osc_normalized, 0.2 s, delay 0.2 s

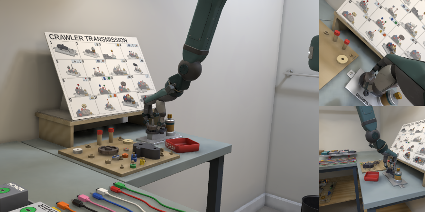R 630 -102 55, 4 3 -100, 97 -25 4, 17, tips 15 25 124, 15 69 125, 6 45 63. Base. Camera 125 1036 336, 39 -91 -17, -92 -40 5

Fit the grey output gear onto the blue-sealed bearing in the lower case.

[0.000, 0.000, 0.000, 0.000, 0.000, 0.000, 0.57, -0.001, -0.081, 0.013, -0.010, 0.081, 0.014, 0.000, 0.000, 0.000, 0.000, 0.000, 0.000]
